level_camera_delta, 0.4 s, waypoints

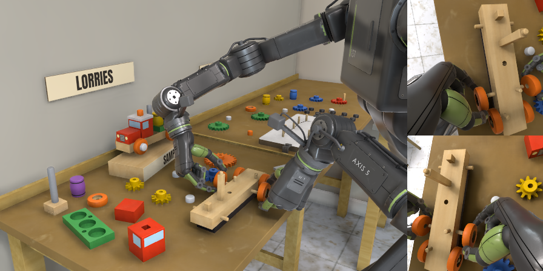R 34 405 828, 82 57 -1, -44 62 -65, 26, tips 15 19 124, 15 74 125, 6 45 63, -10 42 56, -22 42 51. L 144 407 759, -22 57 79, 39 -69 61, 25, tips 16 -18 125, 16 -73 125, 6 -45 63, -10 -43 56, -22 -42 51. Base. Camera 1244, 0 34 94, 100 -1 0

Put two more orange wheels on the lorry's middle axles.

R507503495499500500485t501512498i501488498m500500500r500500500l500500500 L493504503500500501485t501488498i500511498r500500500l500500500 B500500500
